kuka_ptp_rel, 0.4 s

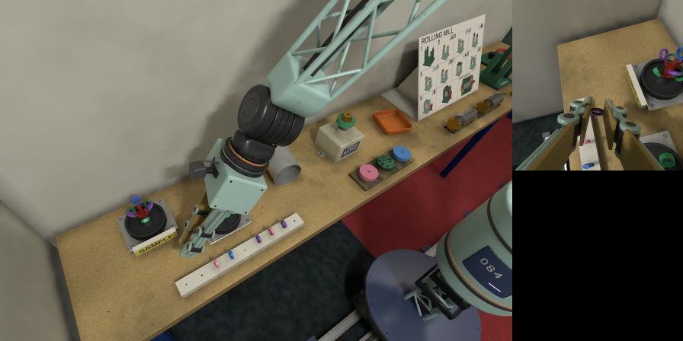R joints 36 40 108 78 18 -87, 810 -438 116, 54 -1 -84, -32 -93 -20, 22. Torso joints 146. Camera 865 -146 718, -38 -50 -78, -84 54 5

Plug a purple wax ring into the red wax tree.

PTP_REL {A1 0.83, A2 -0.50, A3 -2.87, A4 -25.14, A5 1.09, A6 34.92}
